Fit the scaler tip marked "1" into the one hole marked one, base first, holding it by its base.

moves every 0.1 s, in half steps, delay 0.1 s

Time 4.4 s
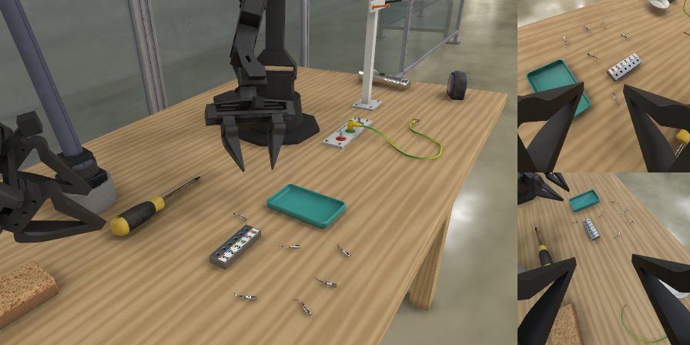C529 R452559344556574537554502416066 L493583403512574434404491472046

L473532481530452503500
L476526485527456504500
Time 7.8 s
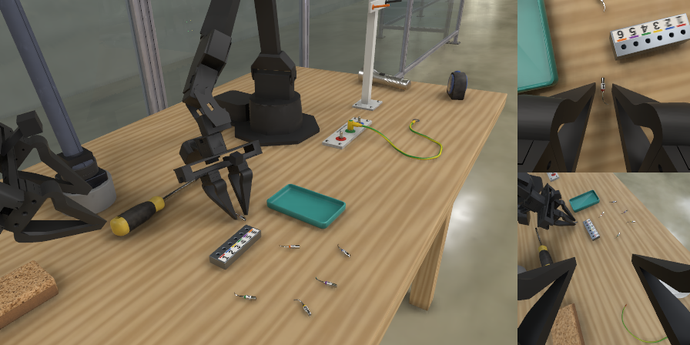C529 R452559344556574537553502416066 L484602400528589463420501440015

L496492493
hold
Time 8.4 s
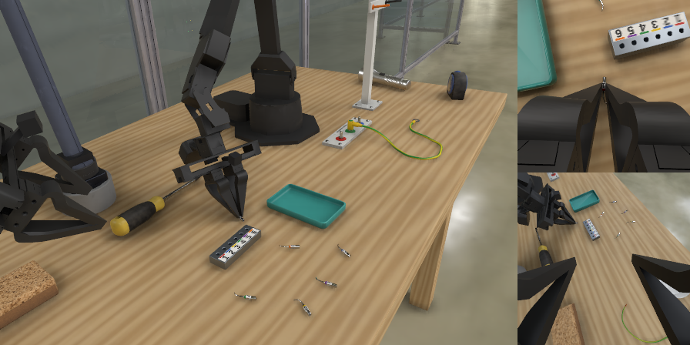C529 R452559344556574537553502416066 L484602400528589464420501441003

L505442471491542480500
L509432463493564464500
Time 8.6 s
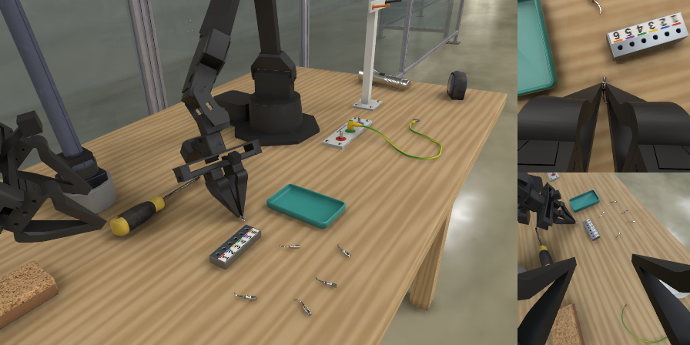C529 R452559344556574537553502416066 L484600399528588462417503445003

L510434459497580453500
L508440460501586443500
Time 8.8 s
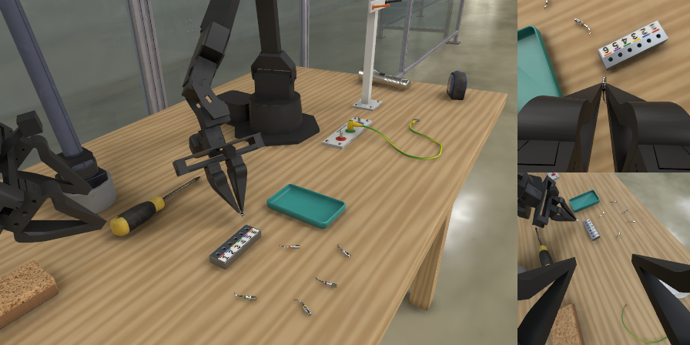C529 R452559344556574537553502416066 L485596396530585456409512461003

L506444458501588439500
L502444455503588436500
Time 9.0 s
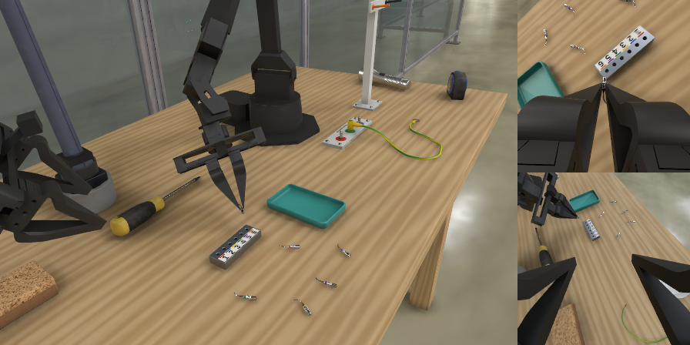C529 R452559344556574537553502416066 L486593394532581451405528485003

L498446454506588433500
L494448456507586431500
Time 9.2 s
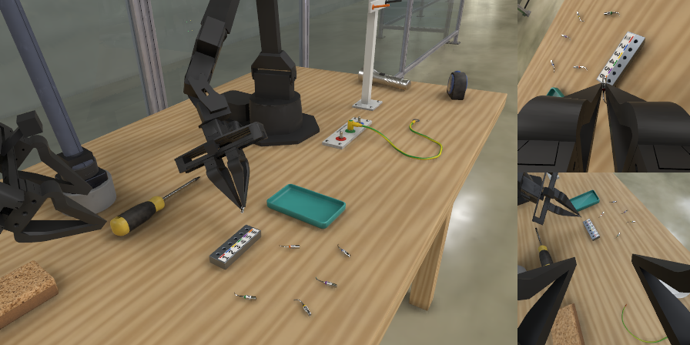C529 R452559344556574537553502416066 L487591391533577445411545508003

L490450457507584431500
L484454457507582429500
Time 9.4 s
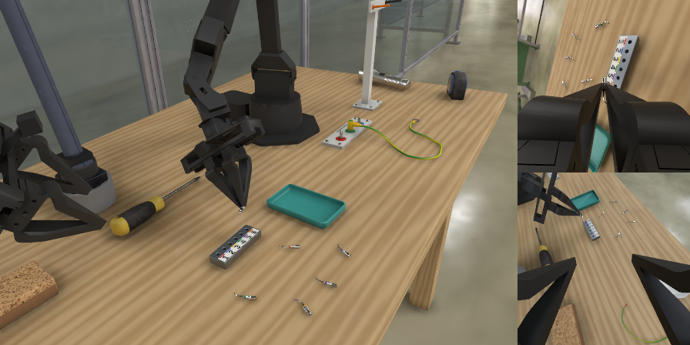C529 R452559344556574537553502416066 L488589388534573441426560531003

L480458458508582426500
L476464459509580424500
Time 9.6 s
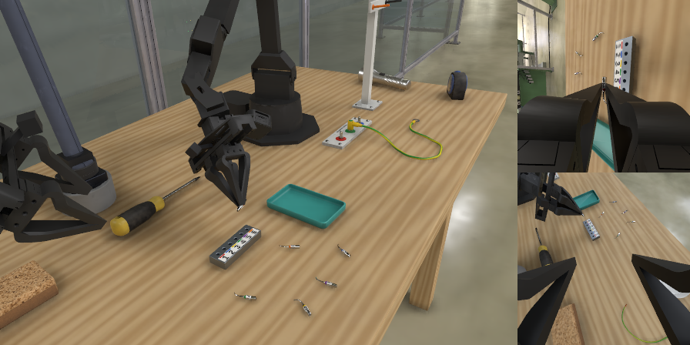C529 R452559344556574537553502416066 L487586386534568435448571547003

L475472462512578420500
L471476463512578420500
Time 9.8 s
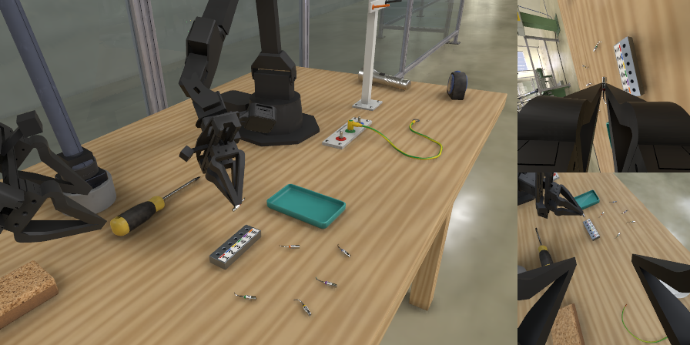C529 R452559344556574537553502416066 L486585383534564431477577559003

L470478465514576418500
L467480469514574418500
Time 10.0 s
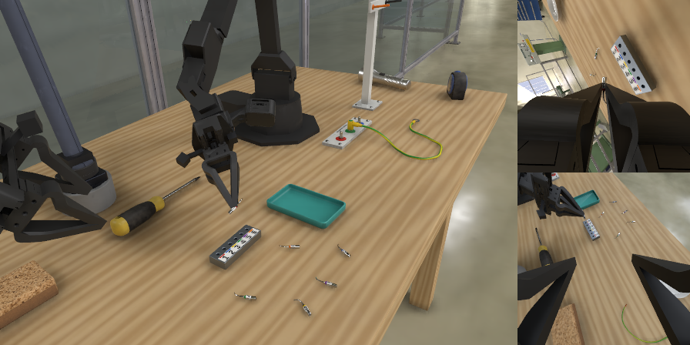C529 R452559344556574537553502416066 L485584381533560427508575565003

L466484473513574416500
L465488476513572416500
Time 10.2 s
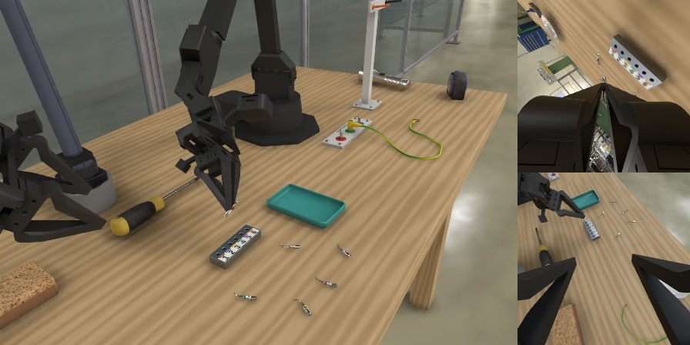C529 R452559344556574537553502416066 L483584379531557424538566565003

L466492479512572414500
L469500483512570414500
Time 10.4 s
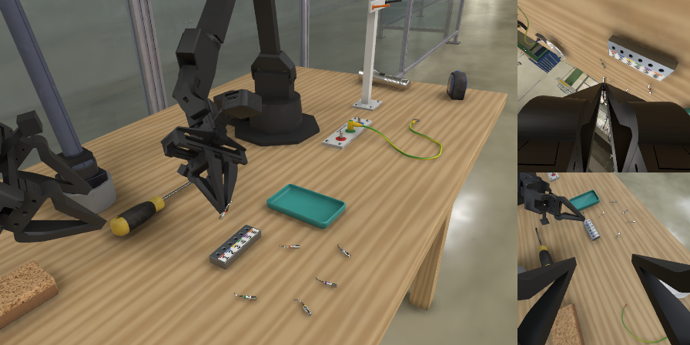C529 R452559344556574537553502416066 L481584378528554421564551557003

L470504486514566418500
L475512487512556427500
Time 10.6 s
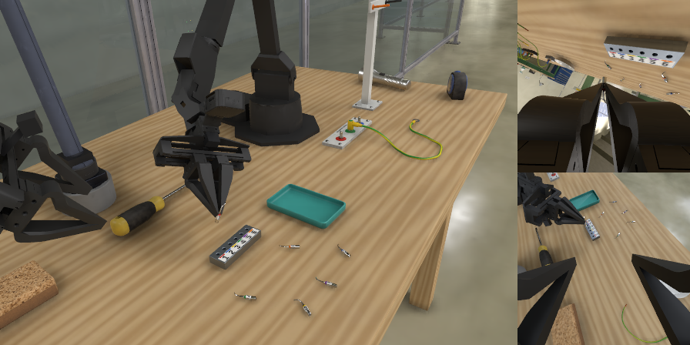C529 R452559344556574537553502416066 L479584376525551418584530545003

L479522486511538448500
L484530484507522468500
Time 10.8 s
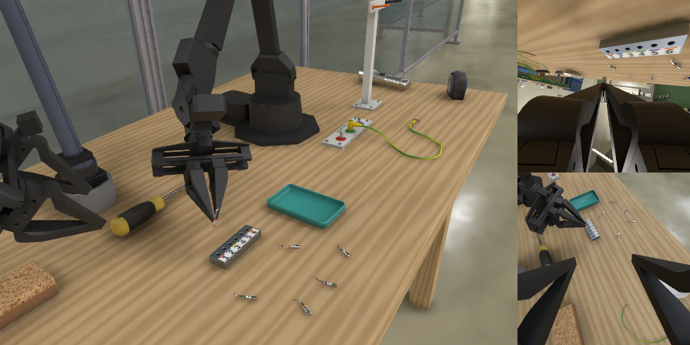C529 R452559344556574537553502416066 L478586376523550416594510532003

L488524483504508486500
L490506482
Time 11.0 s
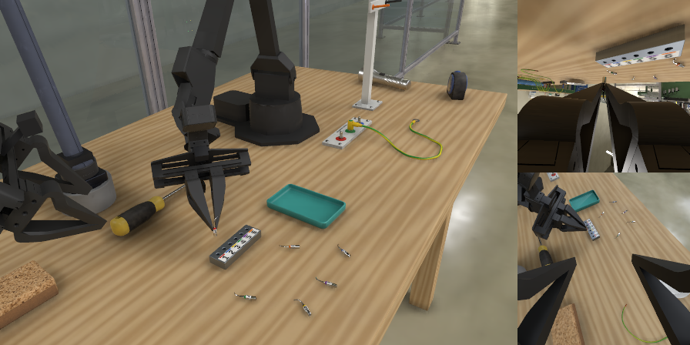C529 R452559344556574537553502416066 L477590375523551417596502528003

hold
hold
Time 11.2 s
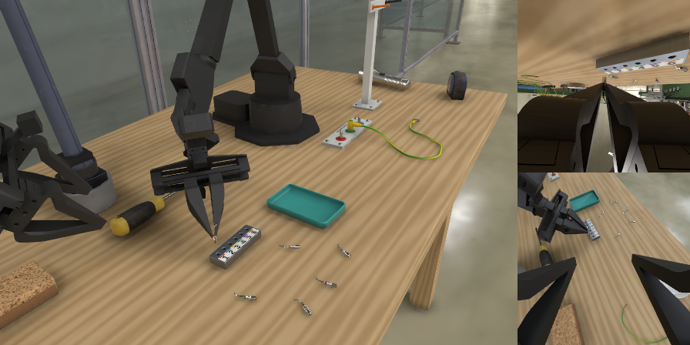C529 R452559344556574537553502416066 L477592375523552418596500527003

hold
L495486485
L498490480
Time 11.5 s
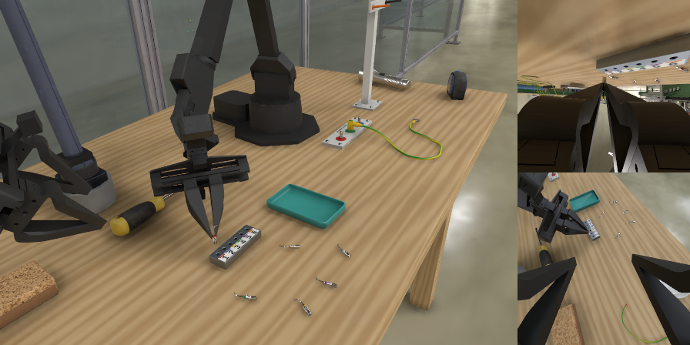C529 R452559344556574537553502416066 L477592375523552418596500527003

L498492480496500499500
L500492479
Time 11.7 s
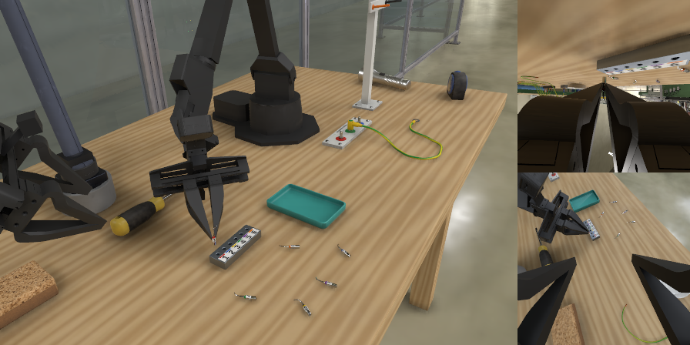C529 R452559344556574537553502416066 L477592374523552418596500527003

L502492480496498501500
L503490482
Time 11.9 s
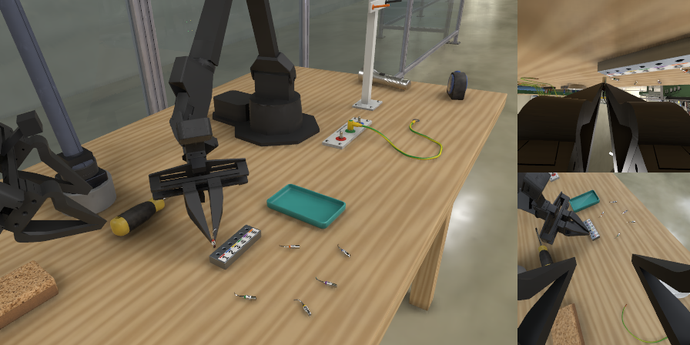C529 R452559344556574537553502416066 L477593374523552418596499527003

L503488482
L501486485496498501500
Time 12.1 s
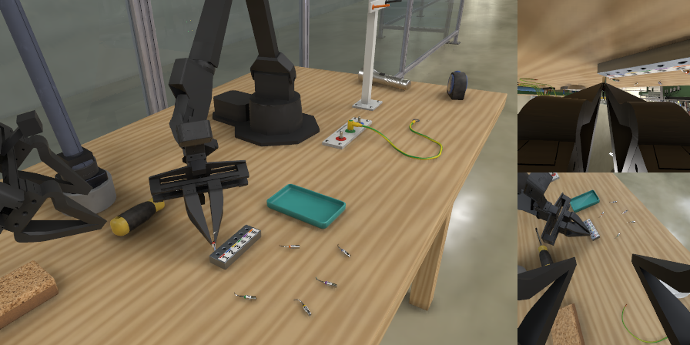C529 R452559344556574537553502416066 L477594373524552418596499527003

hold
hold
